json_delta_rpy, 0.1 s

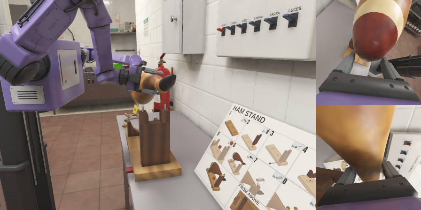R 489 -28 343, 98 6 -20, 18 22 96, 70. L 384 287 257, 9 -69 -71, -90 -36 24, 75. Base. Camera 460 -861 469, 3 97 -25, 100 -3 -1

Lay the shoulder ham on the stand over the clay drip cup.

{"right": {"position": {"x": -1.5, "y": -1.4, "z": -3.5}, "rotation": {"roll": -0.3, "pitch": -1.1, "yaw": 0.0}, "grip": 0.65}, "left": {"position": {"x": 0.7, "y": -1.4, "z": -6.2}, "rotation": {"roll": 0.7, "pitch": -0.8, "yaw": -0.2}, "grip": 0.75}}
